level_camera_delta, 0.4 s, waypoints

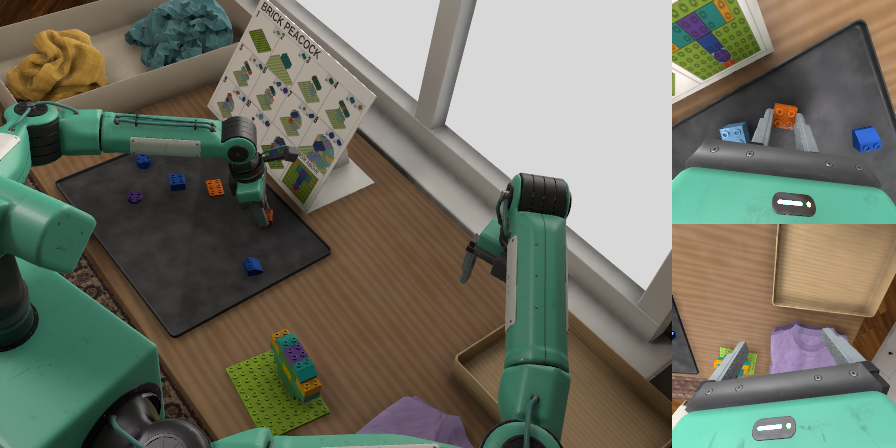R 352 947 765, 0 100 0, 81 0 -58, 110. L -36 1200 1146, 26 97 1, 1 1 -100, 31. Camera 1225, 7 73 68, 100 -10 0

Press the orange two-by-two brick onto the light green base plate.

R500500500 L496483494500500500470
